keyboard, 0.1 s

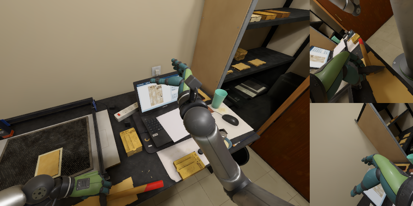R 34 227 407, -71 9 69, 66 -24 71, 96, tips 15 -12 123, 21 106 124, 4 106 125, -13 107 122, -28 104 102. L -214 623 133, 14 99 7, -95 15 -27, 18, tips 12 -29 124, 22 -62 125, 5 -63 125, -10 -43 56, -22 -42 51. Camera 697, 0 68 73, 100 0 0

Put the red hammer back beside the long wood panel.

L> a1 f5 w3 x15
